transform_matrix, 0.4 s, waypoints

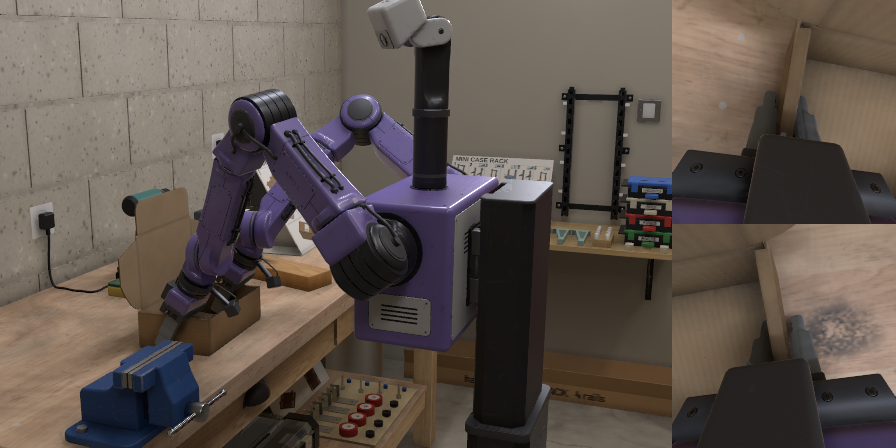R 557 -116 902, 49 -1 -87, 7 -100 5, 17. L 543 114 903, 48 4 -87, 7 -100 -1, 18. Base. Camera -399 1442 1487, 39 -90 -22, -92 -40 0
right matrix: 0.871 0.069 0.486 0.557 0.085 -0.996 -0.011 -0.116 0.483 0.051 -0.874 0.902; gripper: 0.017
left matrix: 0.874 0.067 0.482 0.543 0.052 -0.998 0.045 0.114 0.484 -0.014 -0.875 0.903; gripper: 0.018
base: 0.000 0.000 0.000

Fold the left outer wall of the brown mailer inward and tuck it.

right matrix: 0.865 0.056 0.499 0.559 0.081 -0.996 -0.029 -0.117 0.496 0.066 -0.866 0.894
left matrix: 0.865 0.081 0.496 0.546 0.051 -0.996 0.072 0.116 0.500 -0.037 -0.865 0.894; gripper: 0.017
base: 0.000 0.000 0.001
